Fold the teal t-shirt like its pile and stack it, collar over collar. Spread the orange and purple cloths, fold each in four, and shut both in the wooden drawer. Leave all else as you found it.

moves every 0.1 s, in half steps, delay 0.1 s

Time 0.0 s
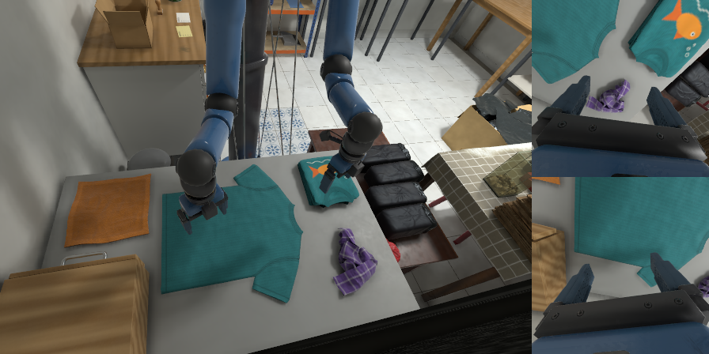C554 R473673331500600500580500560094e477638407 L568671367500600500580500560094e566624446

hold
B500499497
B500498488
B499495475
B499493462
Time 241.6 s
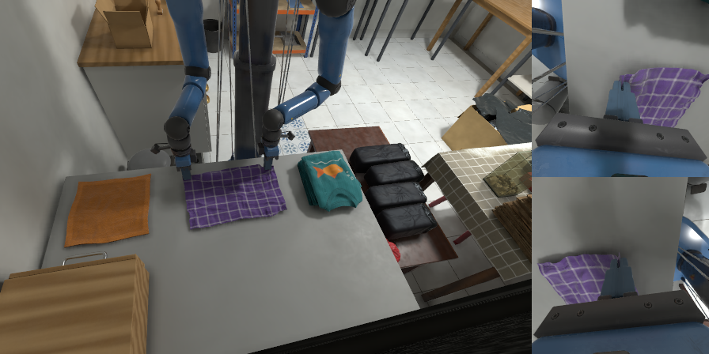C554 R443719397502599489477511597003e445662484 L520719416502599489524489403002e574659480

R511474462512500503500 L511474462512500501500
R512478459512500503500 L514478458512500501500
R514482454512500501500 L515482456512500501500
R515486451512500501500 L516486453512500503500
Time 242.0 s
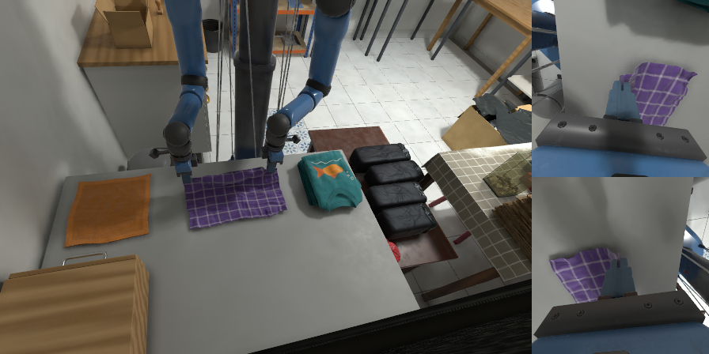C554 R445713389499600498477502597003e444664470 L523713408500600498523498403002e564661477

R515490451512500503500 L515492451512500503500
R515496451512500503500 L516496449510500502500
R516500449512500501500 L516502449510500502500
R514506449512500501500 L517506450512500501500
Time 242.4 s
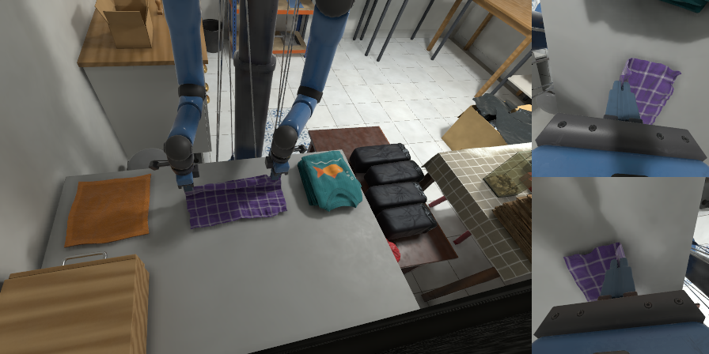C554 R448711378498600507477492597003e445664453 L526711397498600507523508403002e556664467

R515512451511500504500 L516510453512500501500
R514516454511500504500 L515516456512500503500
R514520458510500502500 L514520458512500503500
R511524462510500502500 L513524461510500502500
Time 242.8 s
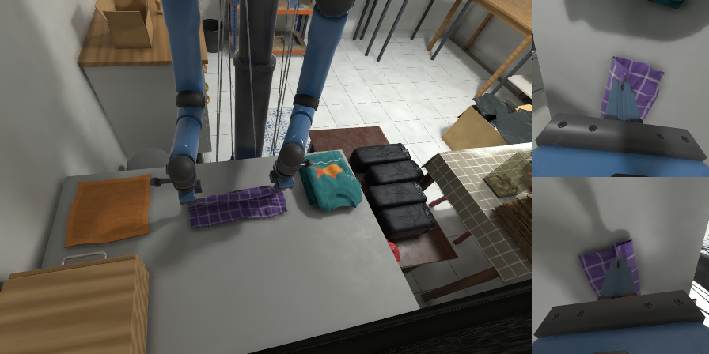C554 R452714368495599517477483596003e447661437 L530714386496599517523517404002e551664454

R511526466512500503500 L511528466510500502500
R509530472512500503500 L509530472510498502500
R507534477510500502500 L507532477511500504500
R505536482510500502500 L506536484512500503500
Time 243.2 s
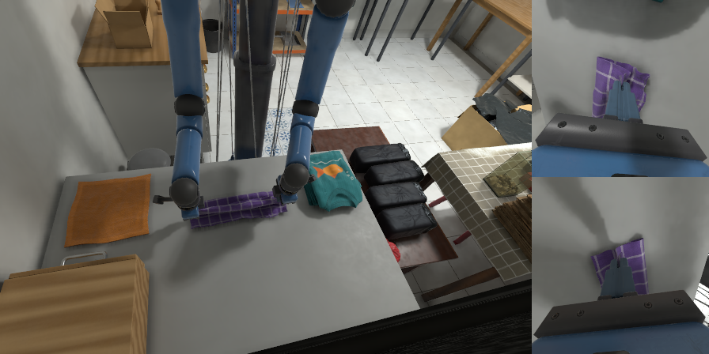C554 R454720360493596526478473594003e449656424 L533720379494597525523526406002e550663443

R502536490510500502500 L504538489512500501500
R500528496508500503500 L502528495507500501500
L501512497503500501500
R500500500500500500500
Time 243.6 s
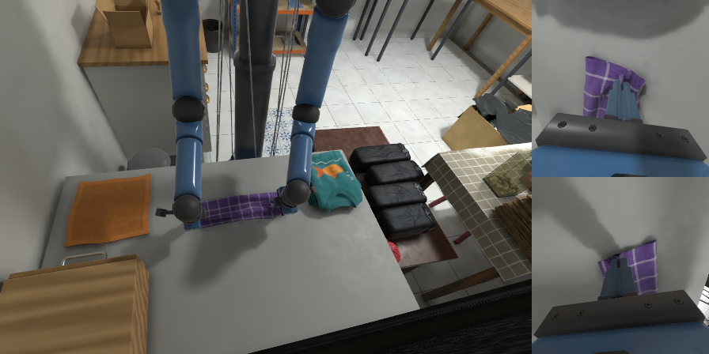C554 R455728357492594533478466591003e450651414 L533728376492594533522534408002e549662435

L499498503
hold
R500500500
hold
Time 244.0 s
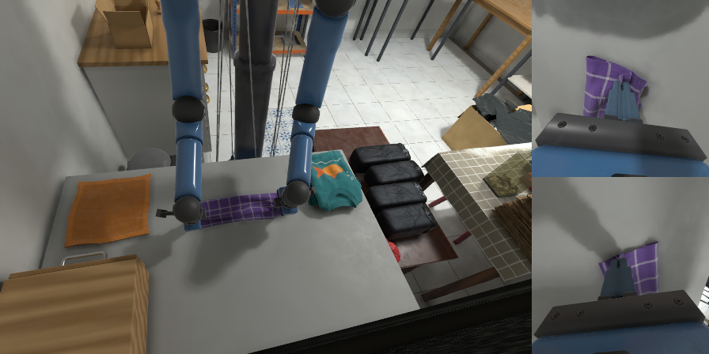C554 R455728357492594533478466592003e450650414 L533728376492594533522534408002e549662435

R500496500 L500496500
R499482503497500499500 L500482504497500499500
R497466508493500499500 L498466510495500498500
R495460518493500499500 L497460517493500499500
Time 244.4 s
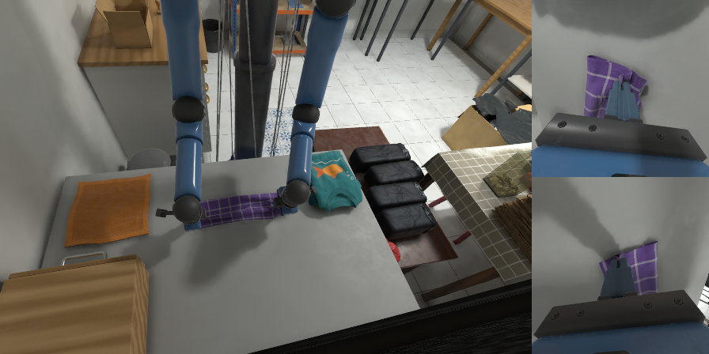C554 R455726357492594532478467592003e450651416 L533726376492594532522533408002e549662436

R494460525493500499500 L493460523493500499500
R492464530492500497500 L492466530492500497500
R491468537492500497500 L490470536492500497500
R489474543493500499500 L489472543493500499500
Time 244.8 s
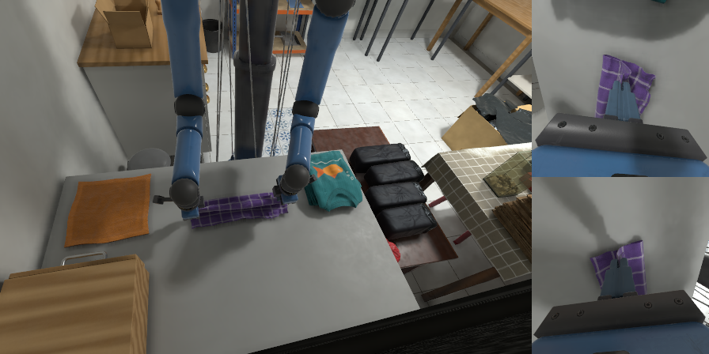C554 R453718362493596526478473594003e448657426 L532718381494596526523527406002e550664444

R487478548493500499500 L487476548493500499500
R487482552495500498500 L486484551493500499500
R486488555493500499500 L485488553493500499500
R484494556493500499500 L484494556493500499500
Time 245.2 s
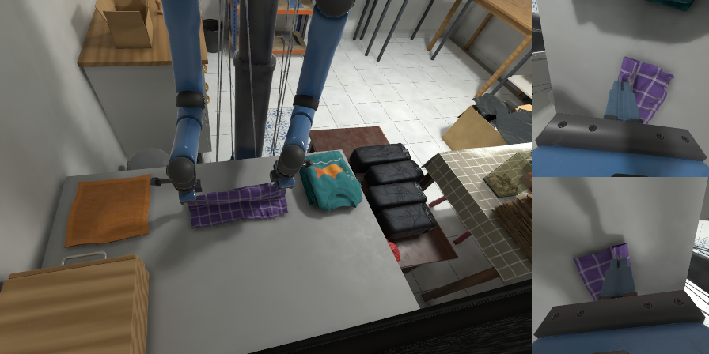C554 R451713372495598520478479595003e446662440 L529713391495598520523521405002e552665456

R485500558493500499500 L482500557493500499500
R486506555492500497500 L484506556493500499500
R486512555492500497500 L486512555493500499500
R487518552493500499500 L485518553493500499500
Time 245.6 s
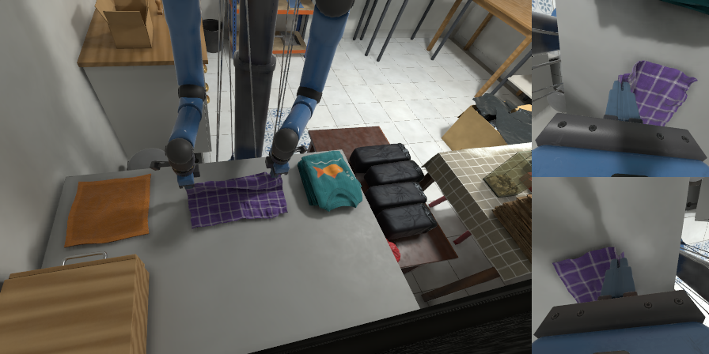C554 R447712385496599514477485596003e445664456 L525713403496599514523515404002e557664469

R487524548493500499500 L485522549492500497500
R487528543493500499500 L489528543492500497500
R489532538492500497500 L489532538491500500500
R493536532490500498500 L490536531491500500500
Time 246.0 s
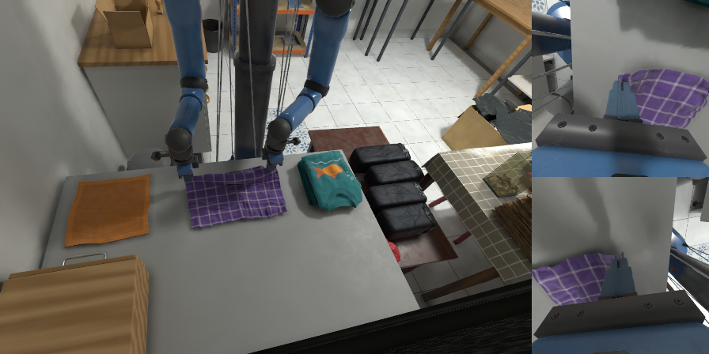C554 R444717396497600508477491597003e444664470 L522718414499600508523508403002e565661478

R494538525491500500500 L493538523493500499500
R494540516493500499500 L494540516493500499500
R496540511493500499500 L496540511493500499500
R498532505 L499532507
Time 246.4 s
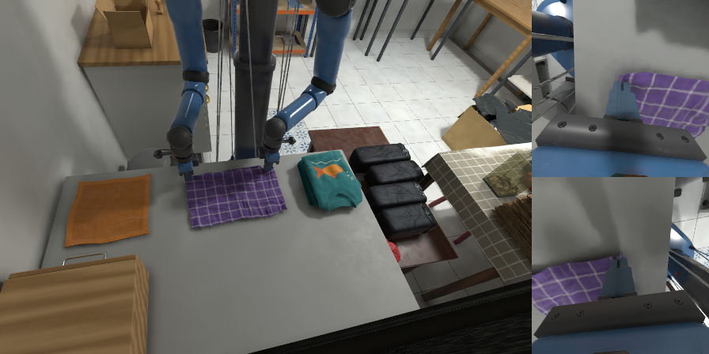C554 R443726401499600502477498597003e445663480 L521726420500600502524502403002e571659480

R499520503497500499511 L499520503498500501512
R501510502 L500510500
hold
hold
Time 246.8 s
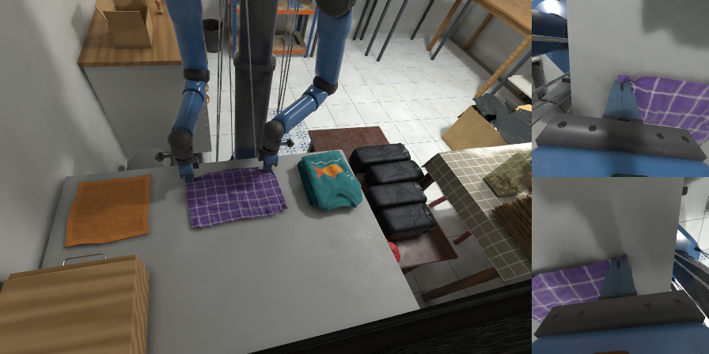C554 R443731402500600500477500597003e445662481 L520731421500600500523500403009e572659480

hold
hold
R499502503500500500509 L501502502500500500508
R498502505 L498502505
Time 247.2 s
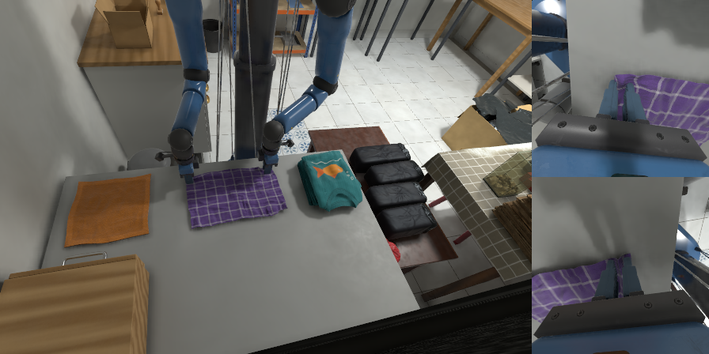C554 R443731402500600500477500597020e445662482 L521731421500600500524500403021e572659480

R498502510502500499508 L498504510500500500508
R497502512 L499504512
R498502510500500500508 L499502512500500500508
R498502510 L498502510
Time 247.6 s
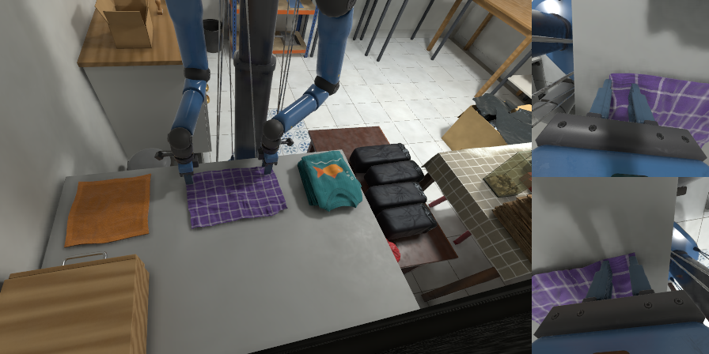C554 R442731404500600500477500597037e445662483 L520731422500600500524500403036e574659480

R498502510 L498504510
R498502510 L498504510
R498500510 L498500510
R499490507 L499490507
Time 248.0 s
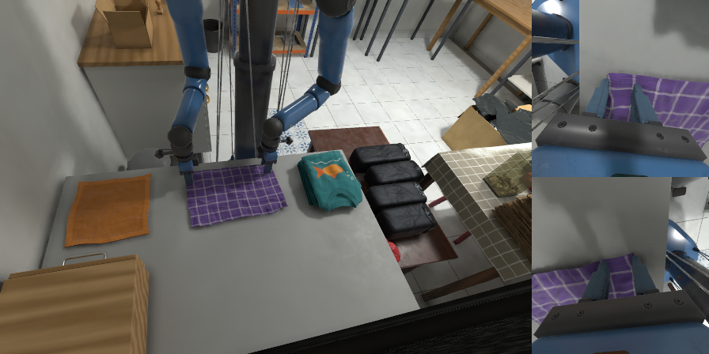C554 R442731405500600500477500597038e445662485 L520731424500600500523500403038e575658480

R500478504 L501478502
R501480502 L500482500
hold
hold
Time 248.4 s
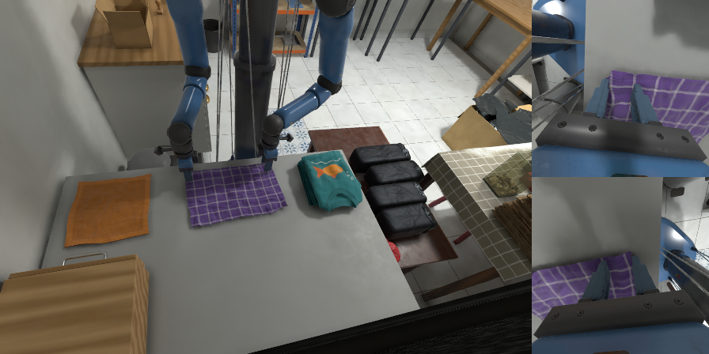C554 R442728406500600500477500597038e446661486 L520728425500600500523500403038e576658481

hold
R498502505500502500496 L498500510500492500495
R496502511 L499502521500484500500
R496502511497504499500 L499502521497482499494
R497504508497504499496 L500504515497484499500
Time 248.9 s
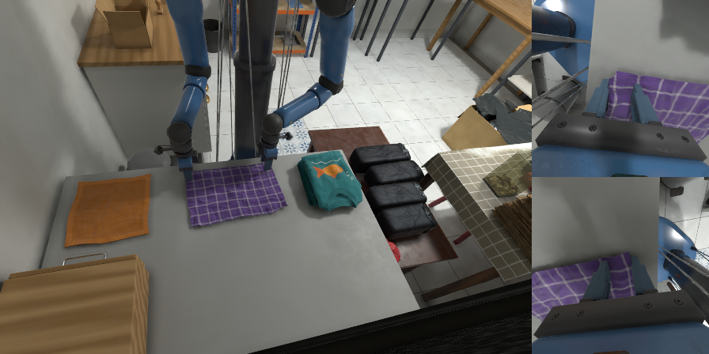C554 R441728407500600500478500598034e446661487 L519728427500600499529500404038e578658480

R500508504 L502506508500490500500
R501510502 L501510502500496500496
R500512500 L499512498
R499514498 L497514499
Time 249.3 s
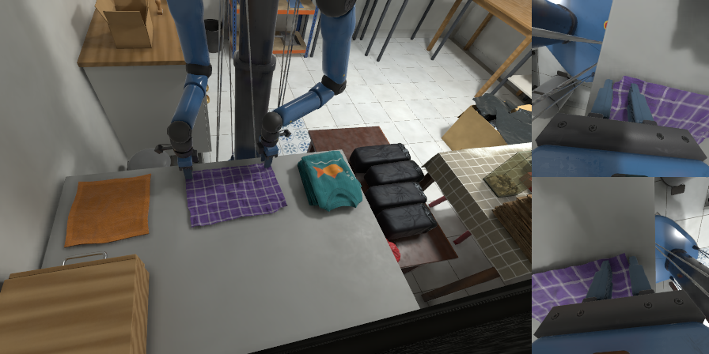C554 R441729409500600499480501598030e446661489 L519729429500600498537498407028e580657480

hold
R500504500500502500497 L501502502
hold
hold
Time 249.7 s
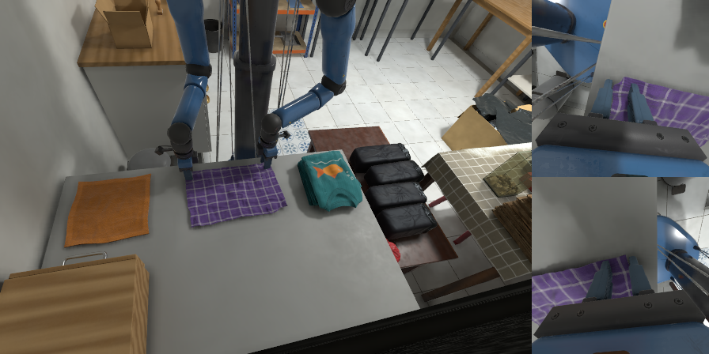C554 R441731408500600499480501598030e446661488 L519731429500600498537498407028e580657479

hold
hold
hold
R498504501498500501497 L500502500500500500497
hold
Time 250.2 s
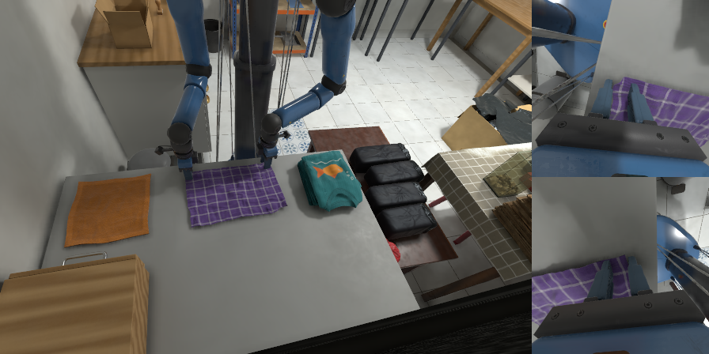C554 R441731408500600499480501598025e446661488 L519731429500600498537498407028e580657479

hold
hold
R500504500500500500497 L500502500503500501497
L502502499
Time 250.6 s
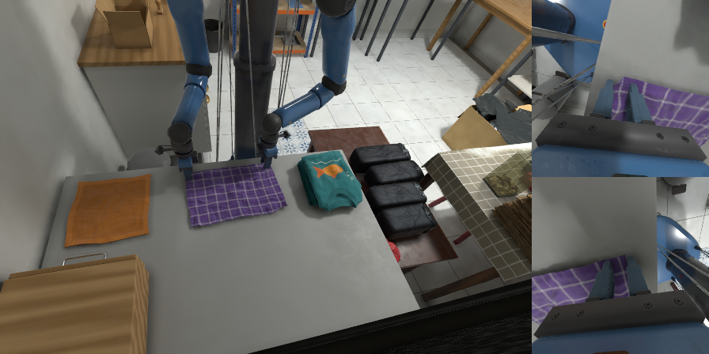C554 R441731408500600498480502598022e446661488 L519731429500600498537498407022e580657479

R501504497500500500497 L501502497500500500497
hold
R500504496500500500497 L501502497500500500497
R500504496 L503502496
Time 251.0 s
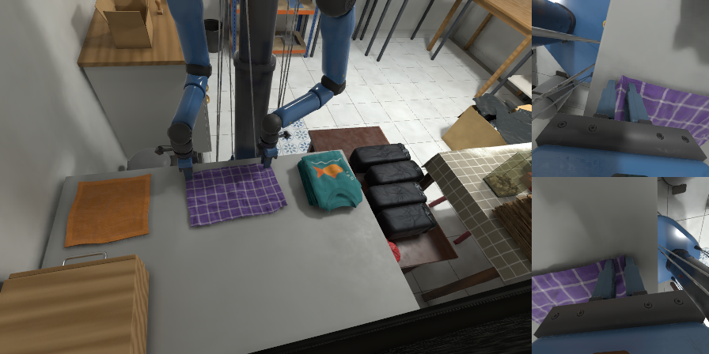C554 R441731408500600498480502598016e446661488 L519731429500600498537498407016e580657480

R501504497500500500497 L503502496500500500497
R501504497
R501504497500500500496 L501502497500500500496
R501504497 L503502496
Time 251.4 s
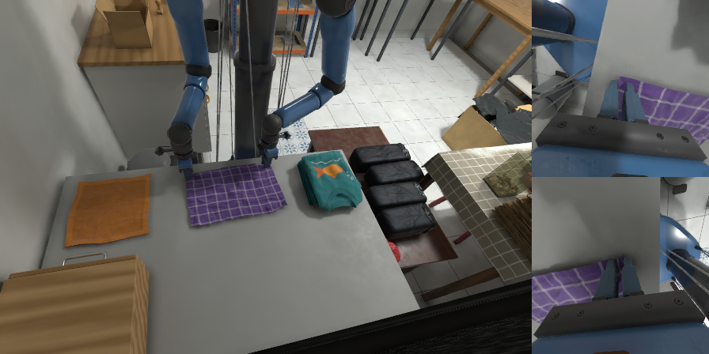C554 R441731407500600498480502598009e446661487 L520731428500600498537498407009e579657480

R500504496500500500497 L502504495502500499497
R501504493 L503504492
R501504493501500502497 L503504492500500500497
R502504495
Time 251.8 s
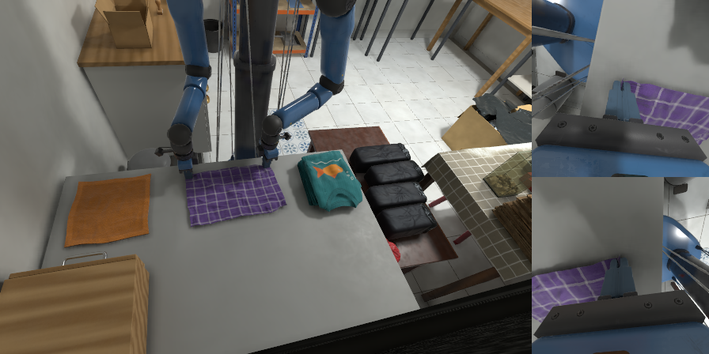C554 R441731406500600498480502598002e446661487 L520731427500600498537498407002e578658480

R501504497500500500500 L504504498
R499504498500500500506 L502504499500500500504
hold
hold
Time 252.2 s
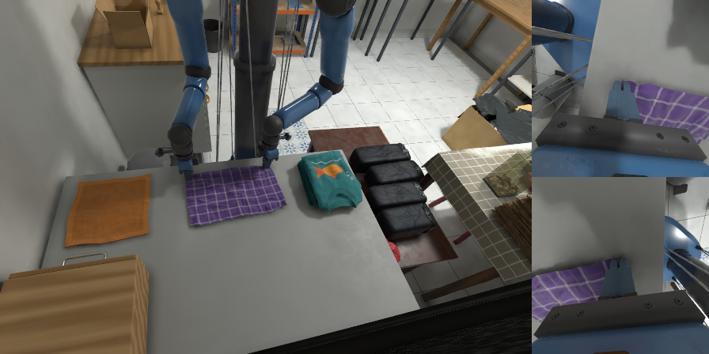C554 R441731406500600498480502598002e446661486 L520731426500600498537498407002e578657480

hold
hold
hold
hold
R500492496 L503492496
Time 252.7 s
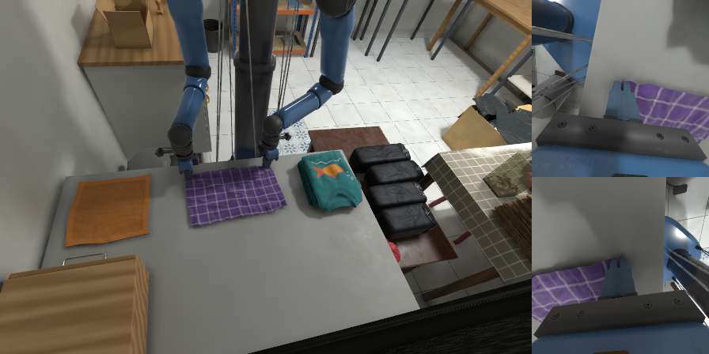C554 R441731406500600498480502598003e446661486 L520731426500600498537498407002e578658480

R501482493497500499500 L504480494
R503474488 L505474491497502499500
R505470487 L505470487
R506464480503500501500 L508466479503500501500
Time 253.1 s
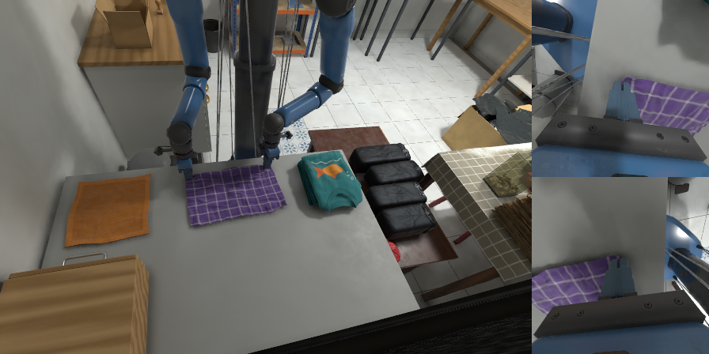C554 R442727404500600497480503598003e446662486 L521727425500600497536497407002e578657481

R507464472508500503500 L509464472510502502500
R510466464512500503500 L510466464512502501500
R511470457512498503500 L512470459512502501500
R511476453512498503500 L515474456512504501500
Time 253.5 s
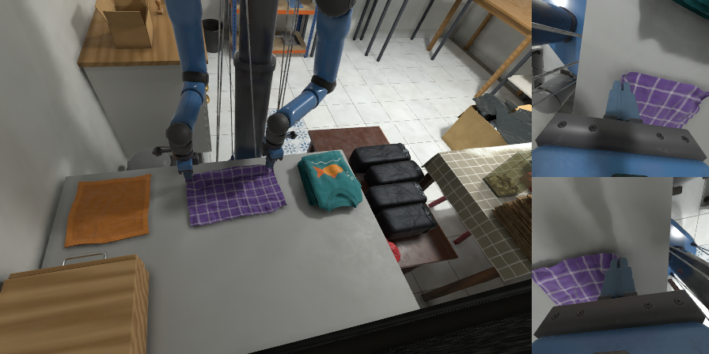C554 R444719398499600503480497598003e444663477 L523719418499600503535504406002e571659482

R512482455512500503500 L514480454512504503500
R513486452512500503500 L516488453512502503500
R514490449514498502500 L517492450512502503500
R515500447514498502500 L516502449514504502500
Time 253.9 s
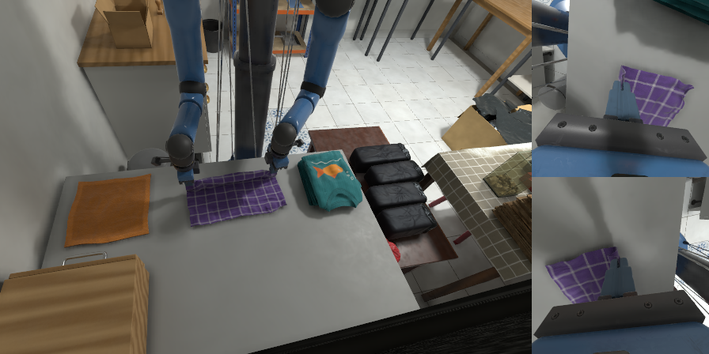C554 R447715387496599513479487597003e444665461 L526715408496599513533514407002e560662475

R514512445515500504500 L516512449514504502500
R515522447515500504500 L518520448515504504500
R513524448514498502500 L516524449515504504500
R512524450512498503500 L515526451512502503500
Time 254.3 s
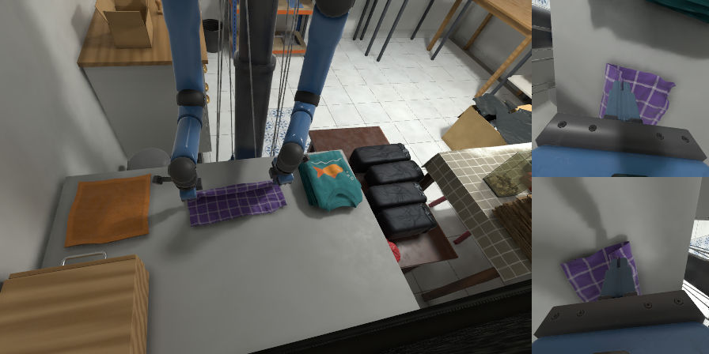C554 R450718375494597525479474594003e446662442 L530718396493597525529526408002e553664461

R513524452511500504500 L515524456512502501500
R512526455511500504500 L515524457510504502500
R511526457510498502500 L514524458511504504500
R509526458510498502500 L512526459511502504500
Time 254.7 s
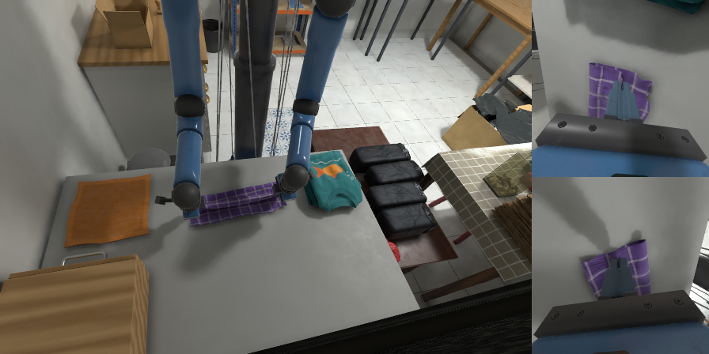C554 R453724365491594534479465591003e449656425 L533724386491594534526535410002e550664447

R509526463510500502500 L512526464510502502500
R505516478505500502500 L508516479507502501500
hold
hold
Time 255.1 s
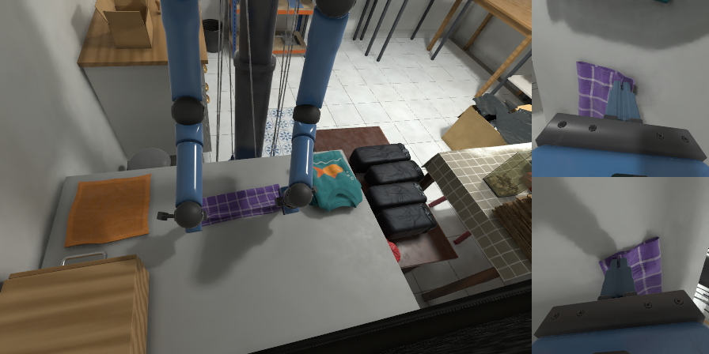C554 R455728358490591540479459589003e451648410 L535728380490591540524541412002e550662435

hold
R499498498500500500500 L500498500
R500496491503500501500 L500496496
R500496487 L502496495
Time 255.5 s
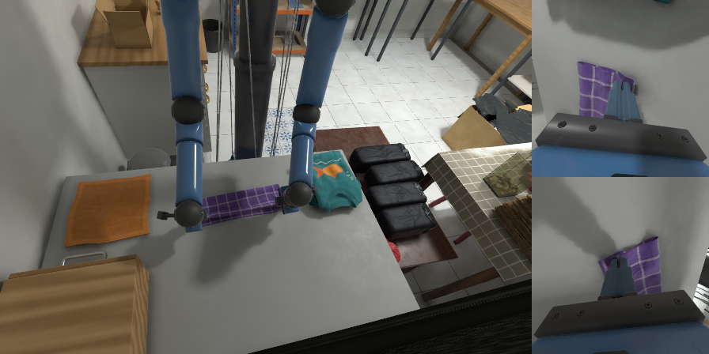C554 R455728358490591540479459589003e451647410 L534728380490591540524541412002e549662435

R501498488 L504496494
R501496488 L503496496
R500494491501500502500 L502494499
R499496494
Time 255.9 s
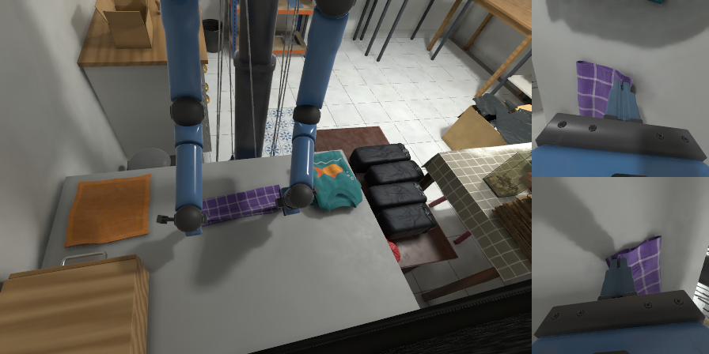C554 R456727355490591541479458588003e452644405 L535727378490591540524541412002e549662434

R499500498
hold
L501500502
R497498504 L502498504
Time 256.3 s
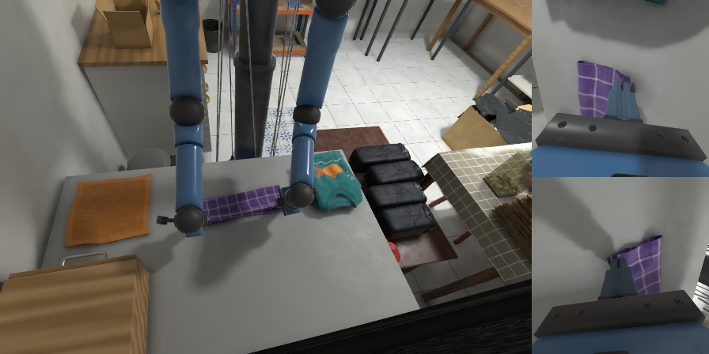C554 R456727355490591541480458588003e452643404 L535727378490591540524541412002e549661434

R495490518496500495500 L498490514496500500500
R491482533492500493500 L496482529490498502500
R488478545491502491500 L493478536488498503500
R488474550490502489500 L491476542488498503500
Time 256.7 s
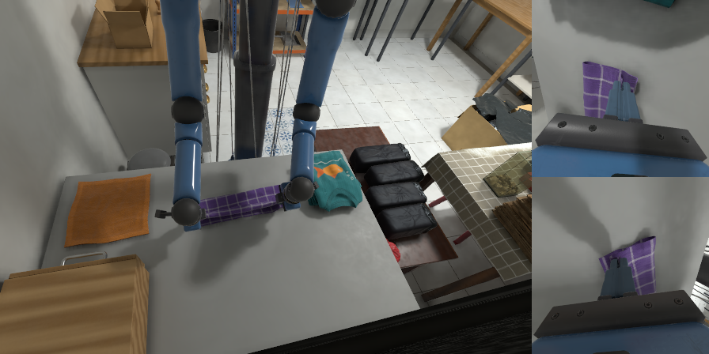C554 R455724359493592538478462590003e450649412 L534724381488593535525537410002e550663439

R487476552490502487500 L491476542486498504500
R486480551490502487500 L491480542486500504500
R487482552490502489500 L490482544488500503500
R487482557490500489500 L488482550488498503500
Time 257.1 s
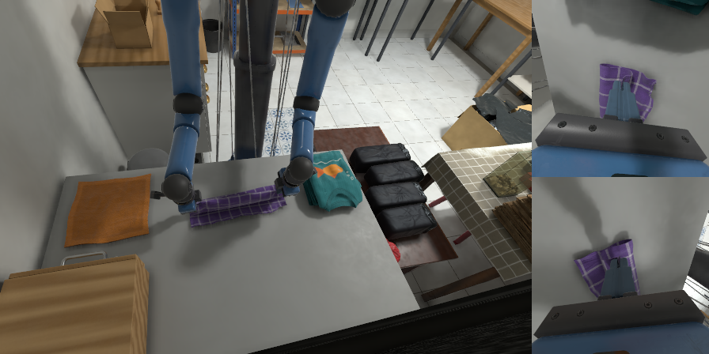C554 R452719369503595530477472593003e446658430 L532720390486596525525528407002e551664453

R484484560490500489500 L488484554486498504500
R484486560490502489500 L488484554486498504500
R487486552490502489500 L490486549486498504500
R490490540490502489500 L493490536488500503500
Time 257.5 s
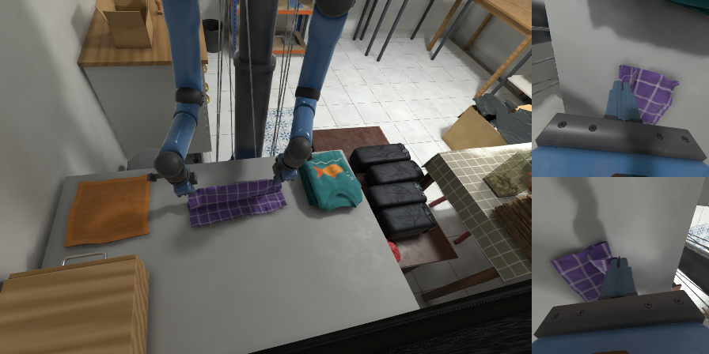C554 R449716382512597523476481595003e444663446 L529716401483597515526520405002e554664468

hold
R500502496504500498500 L502502495504500503500
R505508473512498501500 L509508476511500504500
R509512458514498502500 L510512460512500503500
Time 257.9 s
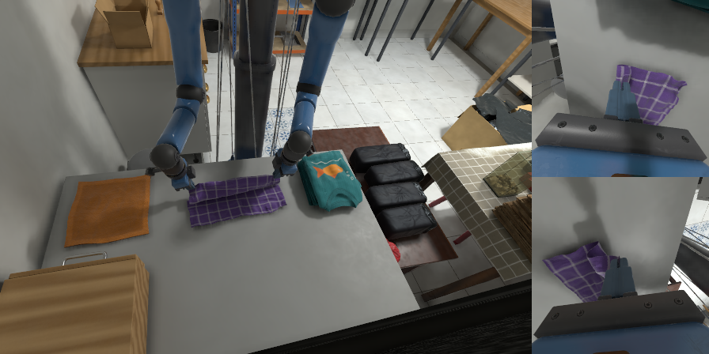C554 R449716384516596522476482595003e444664452 L529716403480597514525519405002e555663474

R510516451512498503500 L513514452514502502500
R510516451512498503500 L514516454514502502500
R510516456513498505500 L512516459512500501500
R508516461511498506500 L512516464510500502500
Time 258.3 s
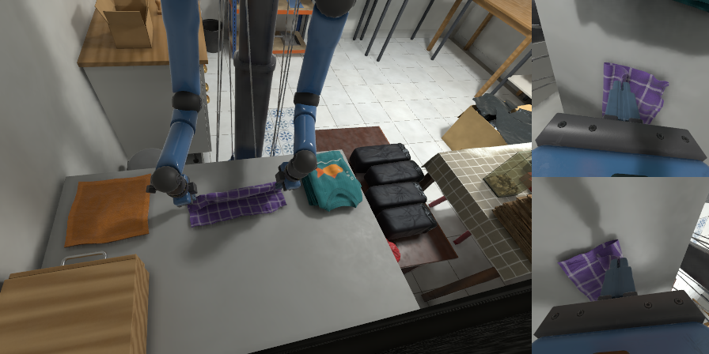C554 R451720373513594533475471592003e444661436 L531720393478594524524529407002e552664460

R505520464511500504500 L511518466510502502500
R505522464512500503500 L510520469511502499500
R506522466512498503500 L510522469511502499500
R506524466512498503500 L510524469511502499500
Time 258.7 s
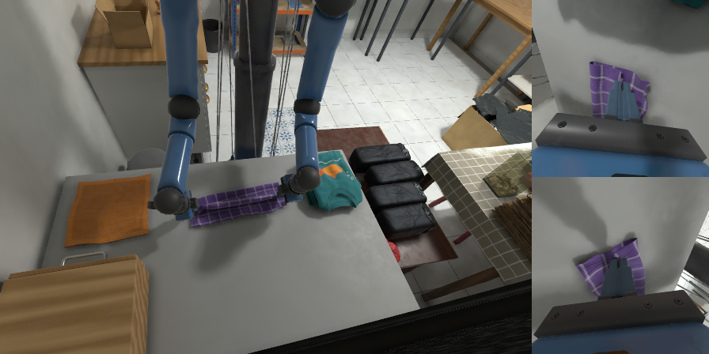C554 R453724366511590542475462589003e445654421 L533724386477592532522537410002e551664448

R504520476510498502500 L507518477506500499500
R501508488 L504508489502500499500
hold
hold
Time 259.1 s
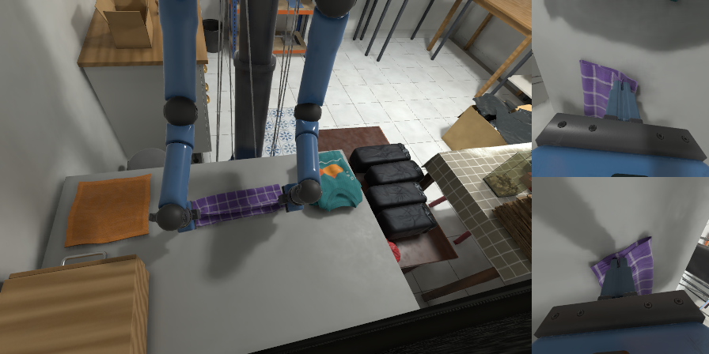C554 R454728361509587547474456586003e446646408 L534728381477590536522541411002e551663439

hold
hold
hold
R497502499495500504513 L503500501498500496514
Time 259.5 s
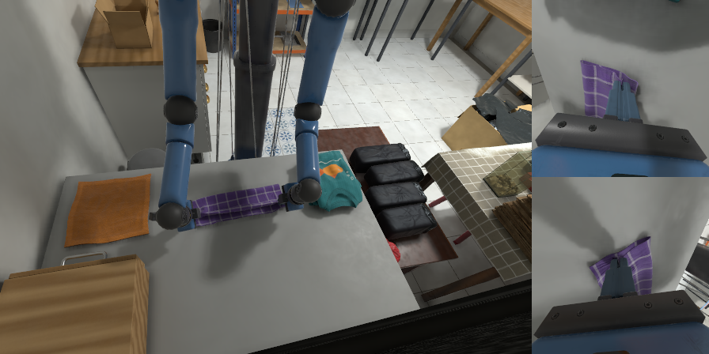C554 R454727361510588547474456586003e446646408 L534727381477591536522541411002e551663439

R497500499490500507500 L503500501493500494500
R500500500484498508500 L500500500489500492500
R501500497479498507500 L499500498486500489500
R502502495477500507500 L500500496483500488500
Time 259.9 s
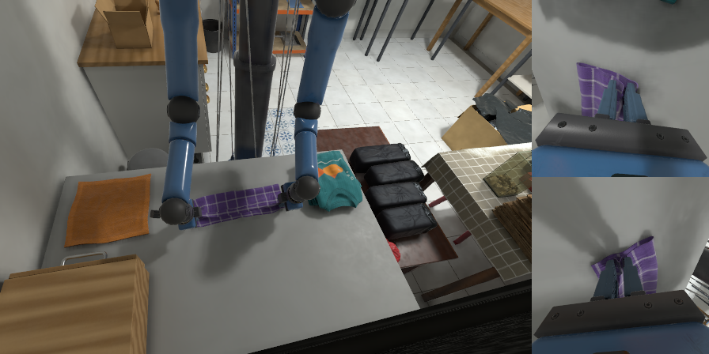C554 R454728361505592539476463590016e447650413 L535728381481593530524534409016e551663442

R502502490477500507500 L503502492482500489500
R503504488477500507500 L503504488482500489500
R504504480474498506500 L503504483481502487500
R504504476473498504500 L504502480481502487500
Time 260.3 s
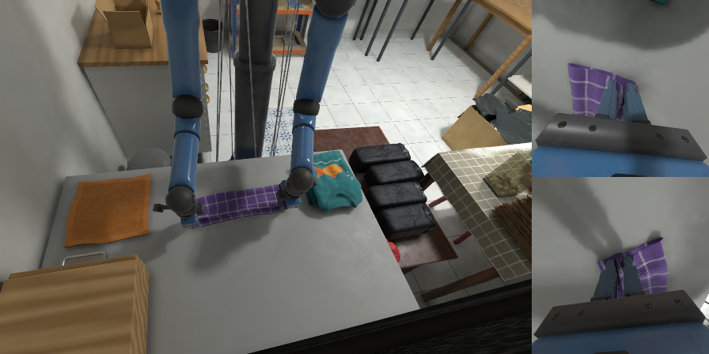C554 R455728358501598521477479595016e448655423 L535728379490598517526519405016e551664447

R505502473474500506500 L505502478481500487500
R505500473481500502500 L505500478484500490500
R504500471488500499500 L507500477489500496500
R505500473490500498500 L505500478490500498500
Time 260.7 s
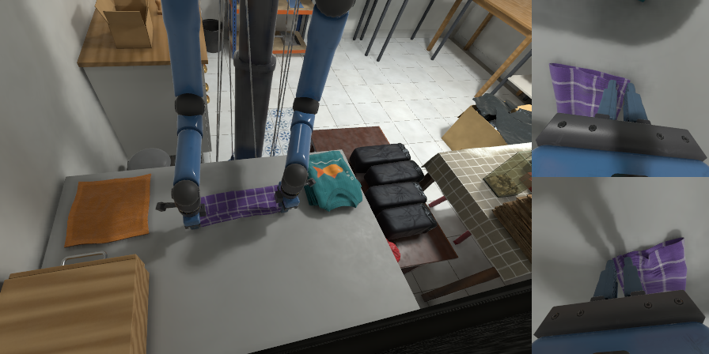C554 R456728352498600505477495597016e448658428 L536729374499600505527505404016e551664450

R506498475490500498503 L505498478492500497503
R504492480 L503492483
R503484483497500499506 L502484486498500501505
R503474488500500500500 L503474488
